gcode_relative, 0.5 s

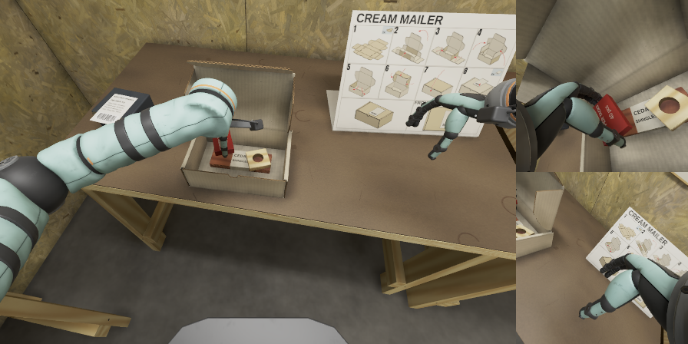R 476 -308 975, -5 20 -98, 100 7 -4, 70, tips 13 -2 105, 18 80 106, 3 81 105. L 561 87 874, 0 0 -100, -97 -24 0, 67, tips 13 4 105, 17 -75 106, 3 -76 105. Base. Head 0 45. Camera 165 -1 1310, 57 0 -82, 0 -100 0

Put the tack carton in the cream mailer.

T1 G91 G1 X0.0 Y0.0 Z0.0 A0.0 B0.0 C0.0 S70.2
T2 G91 G1 X3.9 Y0.1 Z-58.6 A0.0 B0.0 C0.0 S51.8
T2 M100 (thumb) -0.1 5.1 -1.1
T2 M100 (index) -0.6 -3.2 -0.5
T2 M100 (middle) -0.1 -2.9 0.2
